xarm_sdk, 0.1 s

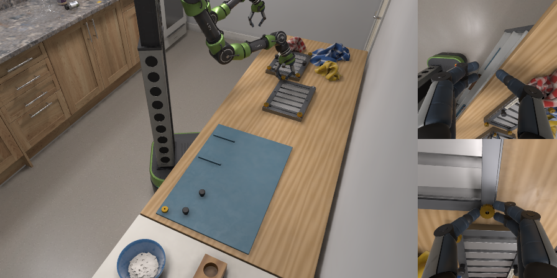R 615 -37 906, -1 1 -100, -92 39 1, 22, tips 0 -21 145, 12 18 146, -12 18 146. L 541 477 997, 0 -1 -100, 100 -4 0, 30, tips 0 24 145, 12 -23 146, -12 -23 147. Base. Camera 71 -1562 1904, 5 72 -69, 100 -7 0
right.set_servo_cartesian([615.2, -36.9, 905.9, 179.2, 0.1, -112.7])
right.set_gripper_position(148)
right.move_thumb(0.0, -20.9, 145.3)
right.move_index(11.5, 18.5, 146.1)
right.move_middle(-11.5, 17.7, 146.0)
left.set_servo_cartesian([541.3, 476.6, 997.2, 179.9, 0.3, 87.7])
left.set_gripper_position(200)
left.move_thumb(0.0, 24.0, 145.4)
left.move_index(11.5, -22.7, 146.5)
left.move_middle(-11.5, -23.0, 146.6)
base.move(0.0, 0.0, 0.0)

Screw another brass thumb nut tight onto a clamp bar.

right.set_servo_cartesian([616.3, -37.7, 907.0, 180.0, 0.0, -153.0])
right.set_gripper_position(19)
right.move_thumb(0.0, -11.1, 141.7)
right.move_index(11.5, 12.3, 144.1)
right.move_middle(-11.5, 11.5, 144.0)
left.set_servo_cartesian([541.0, 476.7, 997.2, 179.9, 0.4, 87.7])
left.set_gripper_position(201)
left.move_thumb(0.0, 23.4, 145.4)
left.move_index(11.5, -22.3, 146.4)
left.move_middle(-11.5, -23.1, 146.5)
base.move(-0.1, 0.1, 0.0)
